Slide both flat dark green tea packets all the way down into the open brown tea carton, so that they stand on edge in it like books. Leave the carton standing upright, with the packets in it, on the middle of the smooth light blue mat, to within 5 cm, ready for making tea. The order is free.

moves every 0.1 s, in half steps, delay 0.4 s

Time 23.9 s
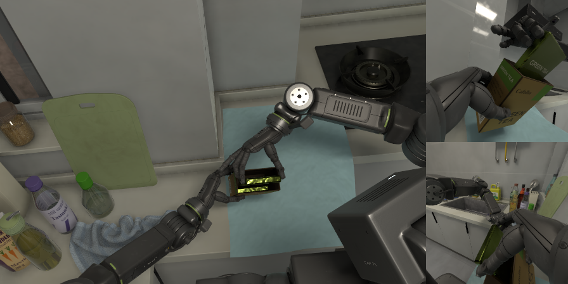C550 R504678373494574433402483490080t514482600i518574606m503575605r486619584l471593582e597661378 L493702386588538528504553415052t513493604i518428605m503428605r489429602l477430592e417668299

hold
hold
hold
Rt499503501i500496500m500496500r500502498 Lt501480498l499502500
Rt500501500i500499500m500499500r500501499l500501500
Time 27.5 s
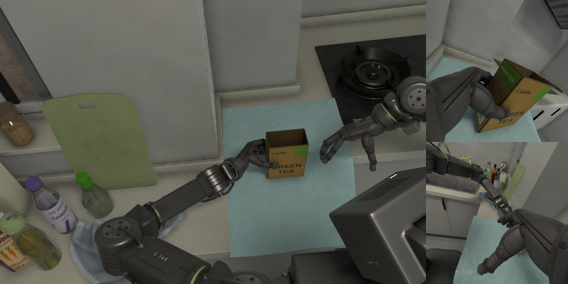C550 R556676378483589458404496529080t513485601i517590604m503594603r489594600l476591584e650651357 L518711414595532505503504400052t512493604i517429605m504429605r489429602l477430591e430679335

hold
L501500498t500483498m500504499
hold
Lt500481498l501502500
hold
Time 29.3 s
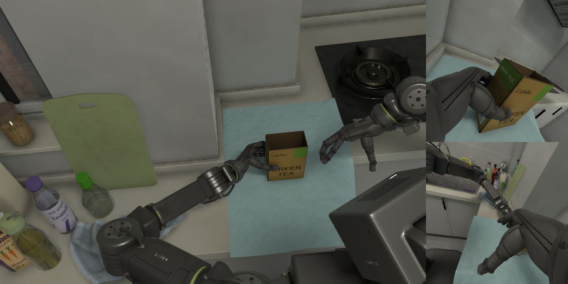C550 R555676378483589458404496529080t513485601i517590604m503594603r489594600l476591584e650651357 L518713414594533505504504400057t513496604i518426605m503427605r489427602l477429591e430680335

Lr500493500l500494497
Lt500501500i500499500
hold
L497498498l499498499
L488494497
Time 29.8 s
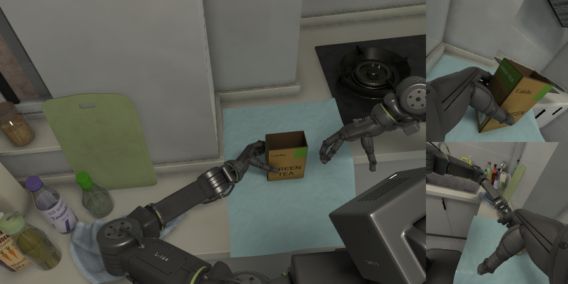C550 R555676378483589458404496529080t513485601i517590604m503594603r489594600l476591584e650651357 L518713414594533505504504400078t512507604i518415605m503416605r489417602l477417588e430680335

L473486495
L454476491
L438460486
L428438475
L428420468
L438416463
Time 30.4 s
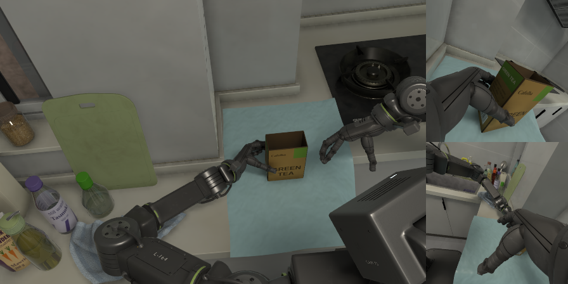C550 R555676378483589458404496529080t513485601i517590604m503594603r489594600l476591584e650651357 L515712414594533505504504400079t512507604i518415605m503415605r489414602l477416588e429678335

L452424464
L468440471
L480458479
L491476488
L494488494
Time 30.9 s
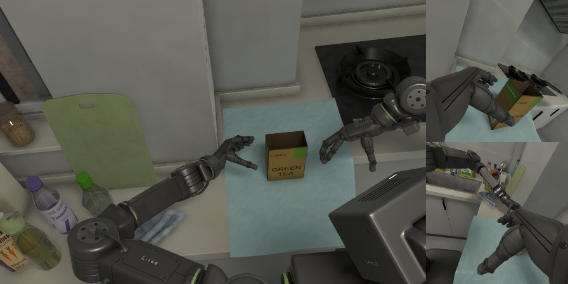C550 R555676378483589458404496529080t513485601i517590604m503594603r489594600l476591584e650651357 L502699409594533505504504400079t512507604i518415605m503415605r489414602l477416588e423663326

hold
hold
hold
hold
hold
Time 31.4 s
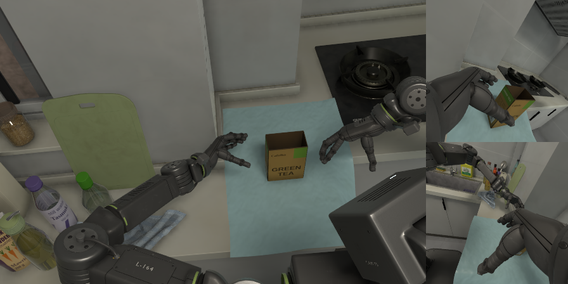C550 R555676378483589458404496529080t513485601i517590604m503594603r489594600l476591584e650651357 L498692406594533505504504400079t512507604i518415605m503415605r489414602l477416588e421656320

hold
hold
hold
hold
hold
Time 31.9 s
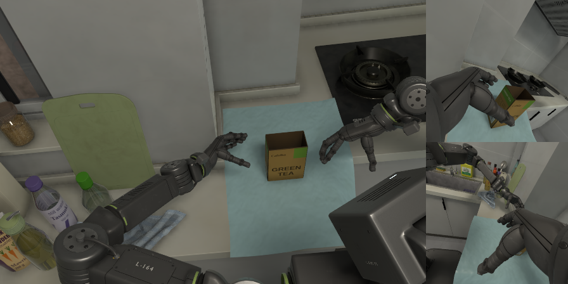C550 R555676378483589458404496529080t513485601i517590604m503594603r489594600l476591584e650651357 L498692406594533505504504400079t512507604i518415605m503415605r489414602l477416588e421656320

hold
hold
hold
hold
hold
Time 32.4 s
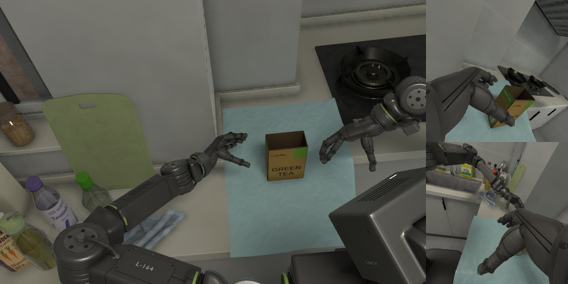C550 R555676378483589458404496529080t513485601i517590604m503594603r489594600l476591584e650651357 L498692406594533505504504400079t512507604i518415605m503415605r489414602l477416588e421656320

done
